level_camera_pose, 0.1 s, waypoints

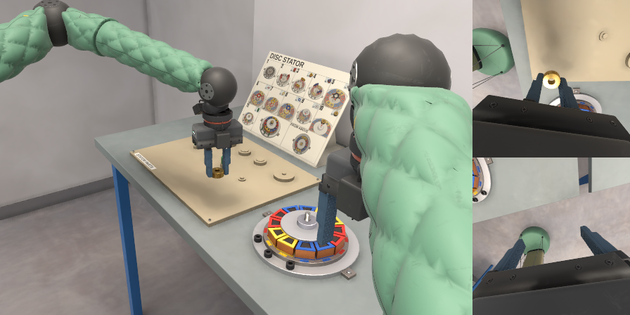R 151 314 381, 0 100 0, 57 0 -82, 110. L -39 476 904, -1 100 0, 93 1 36, 31. Camera 1437, 1 44 90, 100 -2 0
R538579345500600500557500418110 L490619476499600500593501536031

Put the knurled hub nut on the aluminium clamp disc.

L511619463500600500591500540001
